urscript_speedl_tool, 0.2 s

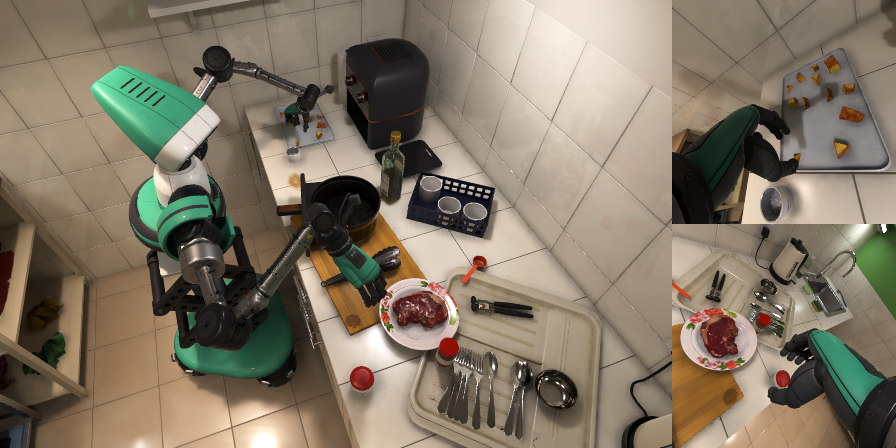R 36 861 514, -1 100 0, 81 0 -58, 54, tips 15 12 124, 21 81 126, 4 81 126, -12 82 122, -27 84 109. L -178 1039 1361, -2 100 0, 65 1 -76, 40, tips 15 -19 124, 24 -75 125, 6 -74 126, -10 -40 66, -22 -39 60. Base. Camera 1123, -3 77 63, 100 4 0

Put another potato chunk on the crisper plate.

speedl(in_tool([0.000, 0.000, 0.000, 0.00, 0.00, 0.00]), a=5) # right
rq_move(111) # right
set_thumb([0.000, 0.000, 0.000]) # right
set_index([0.000, 0.000, 0.000]) # right
set_middle([0.000, 0.000, 0.000]) # right
set_ring([0.000, 0.000, 0.000]) # right
set_little([0.000, 0.000, 0.000]) # right
speedl(in_tool([0.026, 0.003, 0.003, -0.01, 0.00, 0.71]), a=5) # left
rq_move(148) # left
set_thumb([0.000, 0.000, 0.000]) # left
set_index([0.000, 0.000, 0.000]) # left
set_middle([0.000, 0.000, 0.000]) # left
set_ring([0.000, 0.000, 0.000]) # left
set_little([0.000, 0.000, 0.000]) # left
set_base([0.000, 0.000, 0.00])
